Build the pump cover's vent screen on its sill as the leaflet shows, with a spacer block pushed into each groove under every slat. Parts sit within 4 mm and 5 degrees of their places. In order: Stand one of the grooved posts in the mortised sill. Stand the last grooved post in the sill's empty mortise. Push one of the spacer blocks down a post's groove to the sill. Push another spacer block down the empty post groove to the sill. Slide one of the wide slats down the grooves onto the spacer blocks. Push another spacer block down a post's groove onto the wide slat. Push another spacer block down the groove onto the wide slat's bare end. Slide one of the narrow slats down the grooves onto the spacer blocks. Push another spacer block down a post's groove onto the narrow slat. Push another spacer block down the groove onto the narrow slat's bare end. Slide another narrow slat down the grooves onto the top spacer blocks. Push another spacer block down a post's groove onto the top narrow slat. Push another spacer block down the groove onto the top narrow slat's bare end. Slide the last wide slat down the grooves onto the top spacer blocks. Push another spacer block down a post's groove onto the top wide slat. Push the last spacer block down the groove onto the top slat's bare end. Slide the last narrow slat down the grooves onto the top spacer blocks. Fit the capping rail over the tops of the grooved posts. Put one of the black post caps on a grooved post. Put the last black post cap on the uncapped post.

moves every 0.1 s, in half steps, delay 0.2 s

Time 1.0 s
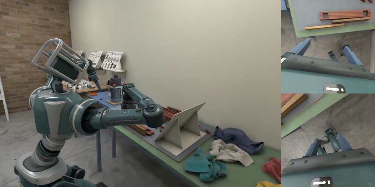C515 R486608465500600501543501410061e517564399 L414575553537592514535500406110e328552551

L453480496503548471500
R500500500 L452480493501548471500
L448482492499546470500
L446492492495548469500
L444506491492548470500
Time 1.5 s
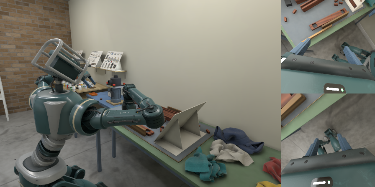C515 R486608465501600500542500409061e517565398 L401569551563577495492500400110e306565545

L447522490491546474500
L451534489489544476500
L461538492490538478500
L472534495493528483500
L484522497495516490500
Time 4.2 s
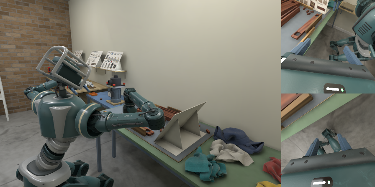C515 R487616478501600501547500412061e520572409 L380586555573552455447501415110e287585534

B557519564
B561521568
B563523570
B562523570
B560521568
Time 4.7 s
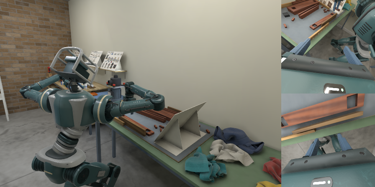C515 R481616531500600501566500425061e529572468 L360586581581552473468501405110e275585539

B556519564
B551518557
B543515549
B535511539
B525508528
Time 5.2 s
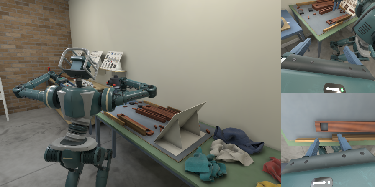C515 R462616582500600500582500443061e523572534 L332586602585551493492501400110e259585541

B514504516
hold
hold
hold
hold
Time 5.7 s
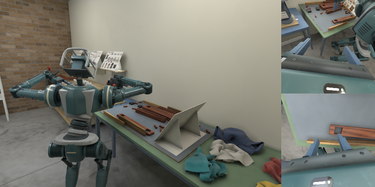C515 R454616596500600501586500449061e517572558 L323586607586551499499501400110e253585541

hold
hold
R524514516500516500500
R549528532500532500500
R567536533500544500500
R576538526500552500500
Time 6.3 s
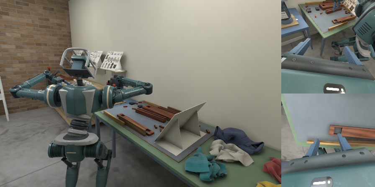C515 R455617597501600501584500445061e517573557 L323586607586551499499501400110e253585541

R577536514500556500500
R577532501500556500500
R574528492500556500500
R574524485500556500500
R572520483500556500500
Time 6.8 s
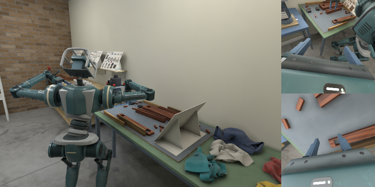C515 R475627602500600500549500413061e521584545 L323586607586551499499501400110e253585541

R572518483500554500500
R573512481498554499500e498532453
R576506480498556499500e496532459
R577500480501556498500e494532458
R579498481501554498500e494520467
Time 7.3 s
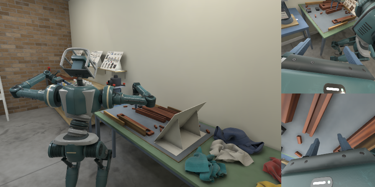C515 R495632597500600499499499400061e522593530 L323586607586551499499501400110e253585541

R583498484500554500500e496504467
R588502486500554500500e497492470
R586508491500550500500
R579520495500542500500
R548532500500524500500
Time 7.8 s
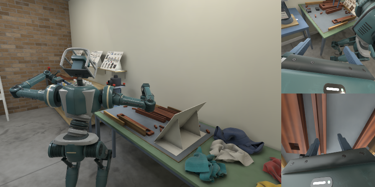C515 R517632592500600499449499414061e521597521 L323586607586551499499501400110e253585541

R515538498
R500526500
hold
hold
hold
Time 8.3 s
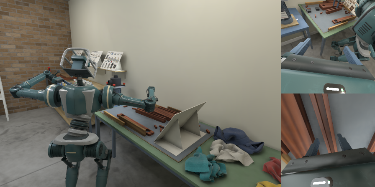C515 R528639591499600499433499426061e520596519 L323586607586551499499501400110e253585541

hold
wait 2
R499516497501500498500
R500534494499500497500
R500542494
R499544497
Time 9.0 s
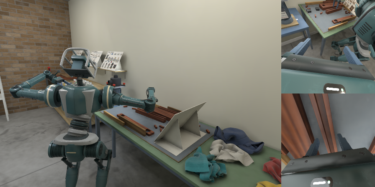C515 R528642591500600499433500425061e520596518 L323586607586551499499501400110e253585541

R500538500e499506497
R500532500e499508497
R500518500
hold
R500500500
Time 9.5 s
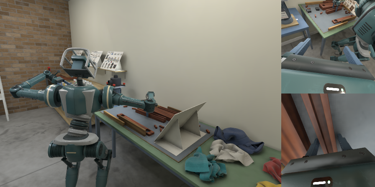C515 R528652590500600499434499425061e520597517 L323586607586551499499501400110e253585541

R500500500500500500460
R500500500500500500460
R500500500500500500460
R500500500500500500460
R500500500500500500460
R500500500500500500490
